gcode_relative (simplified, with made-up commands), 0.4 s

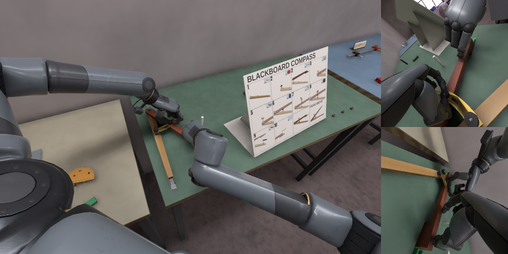R 496 171 50, 53 -13 -84, 36 93 8, 35, tips 17 11 124, 27 82 125, 6 44 75, -13 40 67. L 539 315 32, 0 1 -100, -59 81 1, 6, tips 17 -30 107, 25 -59 108, 6 -45 64, -14 -43 57. Base. Head 25 49. Camera 118 32 572, 60 28 -75, 42 -91 0

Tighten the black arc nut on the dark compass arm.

T1 G91 G1 X0.0 Y0.0 Z0.0 A0.0 B0.0 C0.0 S35.9
T2 G91 G1 X-1.5 Y-3.5 Z0.1 A-0.1 B-0.1 C-38.7 S0.0
T2 M100 (thumb) -0.2 -2.2 0.0
T2 M100 (index) -1.0 2.0 0.9
